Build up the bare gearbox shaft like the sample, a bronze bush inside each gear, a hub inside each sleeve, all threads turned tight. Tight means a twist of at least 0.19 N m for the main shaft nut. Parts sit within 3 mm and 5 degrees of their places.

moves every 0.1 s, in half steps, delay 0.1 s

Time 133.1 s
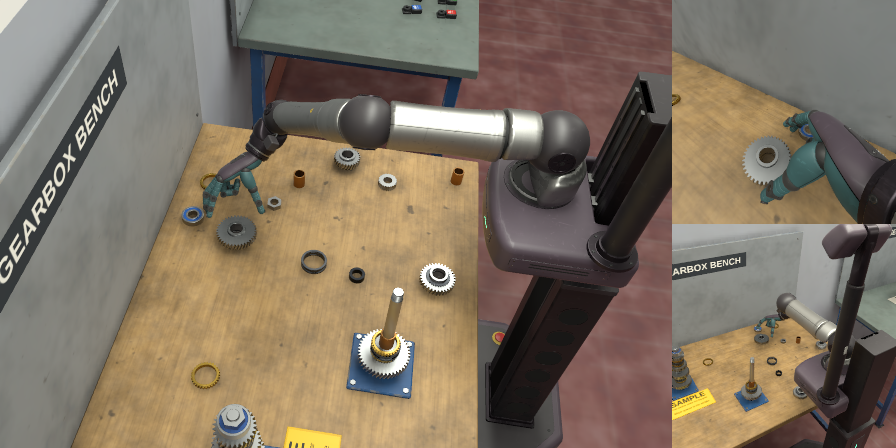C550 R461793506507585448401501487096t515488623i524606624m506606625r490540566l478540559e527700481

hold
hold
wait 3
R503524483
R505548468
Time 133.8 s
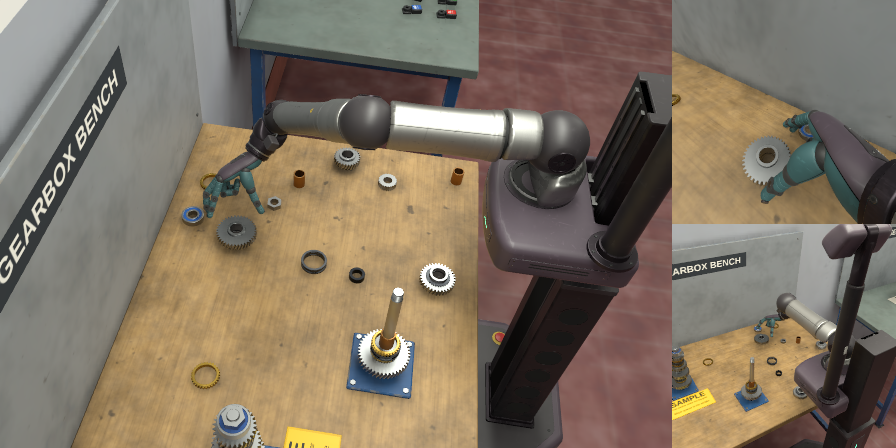C550 R461793506507585448401501487096t515489623i524605625m506605625r490540566l478540559e527700481

R506562459
R505556464
R504536477
R504518489
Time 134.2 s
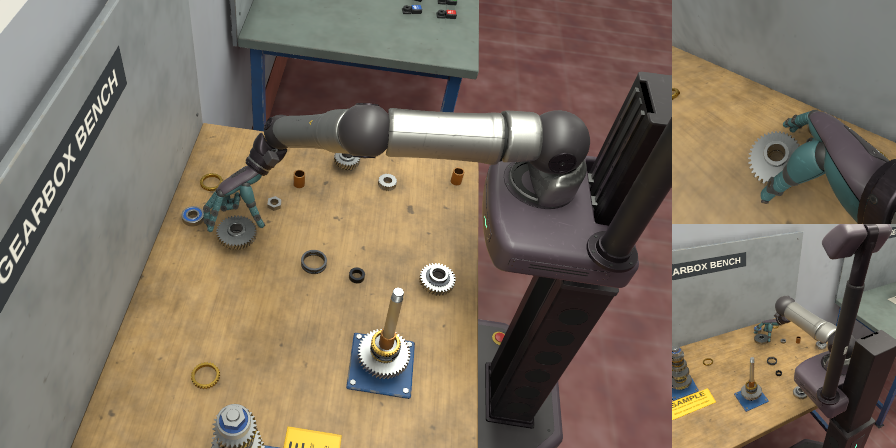C550 R461801501507585447401501487096t515489623i524605625m506605625r490540566l478540559e527705479

hold
hold
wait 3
Rt500508501i500494501m500495500
hold
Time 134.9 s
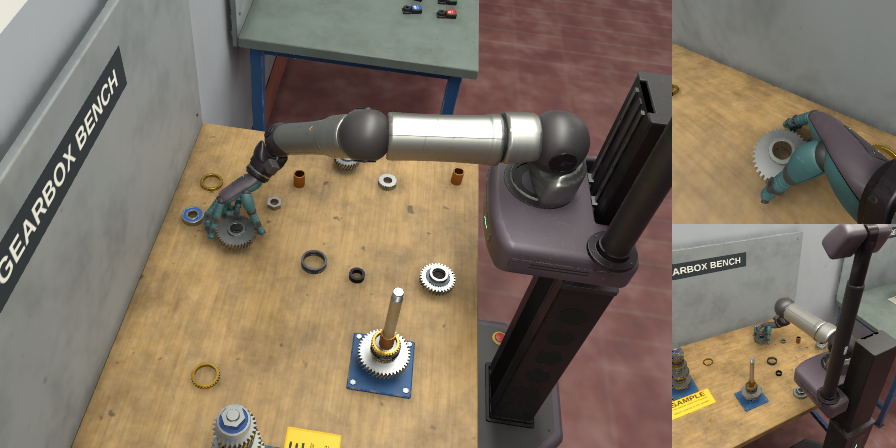C550 R461803499507585448401501487096t515489623i524605625m506605625r490540566l478540559e527706479

Rt500503501i500494500m500495500
Rt500501502i500496500m500495500
R500500500i500501500m500495500
Rm500495500
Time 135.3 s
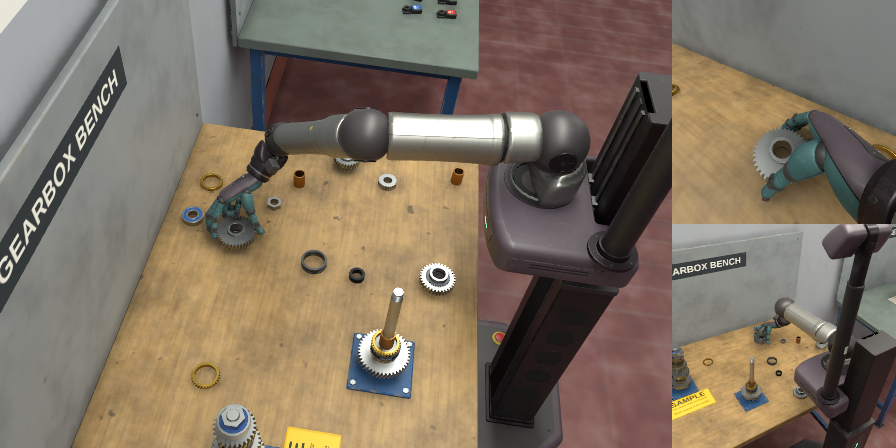C550 R461803499507585448401501487092t515491623i524598625m506599625r490540566l478540559e527706479

Rt500507502i500496501m500497501
Rt500520503i499488501m500491500r500500498l501500498
Rt500533503i499482501m500485499r500500497
Rt501535502i499483501m500482499r500500497l501500497
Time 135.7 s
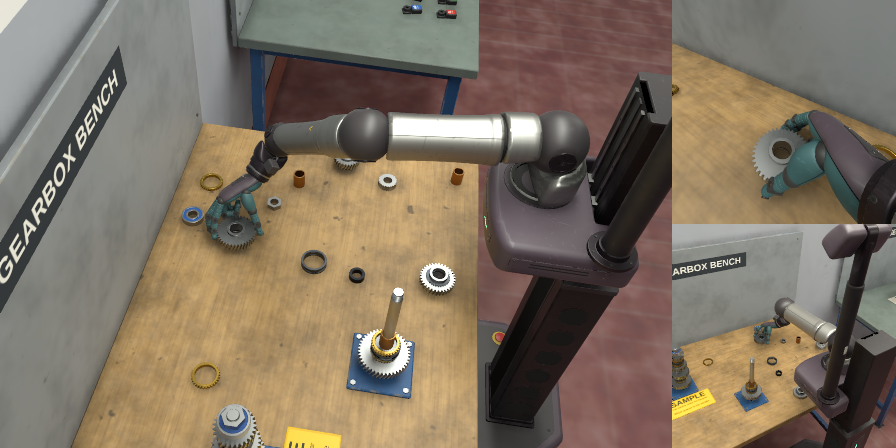C550 R461803499507585448401500487088t515494625i524596626m506597625r490540566l478540559e527706479

Ri499482501m500482499r500500497
Rt501534501r500500497l500500498
Rm500482499r500500497l500500498
Rr500500497l500501498
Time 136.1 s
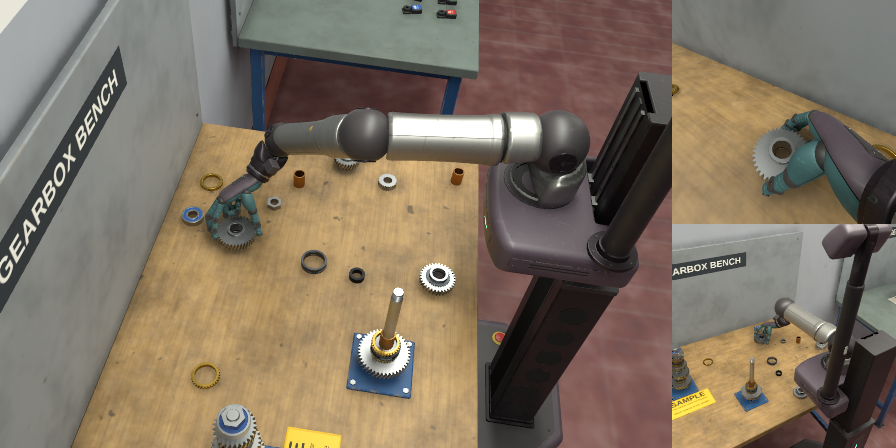C550 R461803499507585448401500487085t515496625i524595626m506596625r490540561l479540555e527706479

hold
Rr500501497l500501498
hold
R502494501
R502486501r500501499l500501498
R503474499
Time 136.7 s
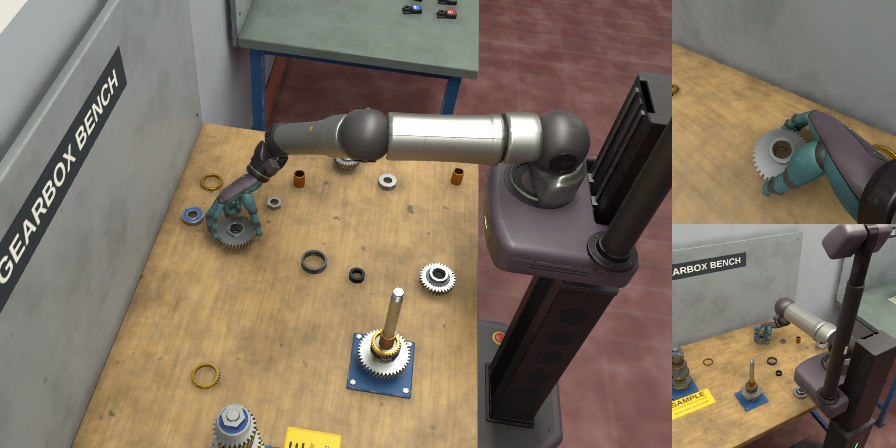C550 R461803499507585448401500488084t515496625i524595626m506596625r490541557l478541552e527706479

R506460497499498502500
R518444485499496502500t504532502m500481499r499501499
R532434473
R550422460500494500500e510432441
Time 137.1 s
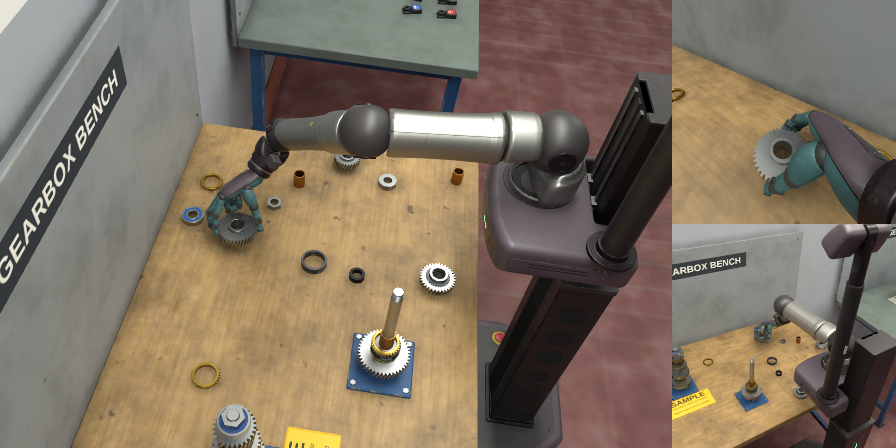C550 R463798498507585448401500487085t513496625i523595626m506596625r490542556l478542551e527702477

R563416449500494500500
R572412441500492500500
R578414435500492500500
R581414434500492500500
